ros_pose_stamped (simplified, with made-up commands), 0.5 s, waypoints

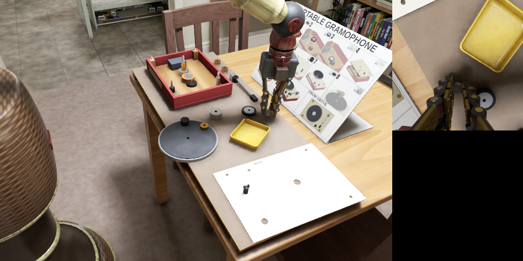R 823 -145 71, -1 2 -100, -92 40 2, 14. Base. Camera 294 -766 658, 32 69 -65, 91 -42 0
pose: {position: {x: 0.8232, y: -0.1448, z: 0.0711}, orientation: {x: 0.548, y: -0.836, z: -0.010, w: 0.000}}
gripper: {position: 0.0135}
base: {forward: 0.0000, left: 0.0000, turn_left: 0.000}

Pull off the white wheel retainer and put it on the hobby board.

pose: {position: {x: 0.8252, y: -0.1490, z: 0.0513}, orientation: {x: 0.540, y: -0.842, z: -0.003, w: -0.001}}
gripper: {position: 0.0004}
base: {forward: -0.0001, left: -0.0003, turn_left: -0.001}
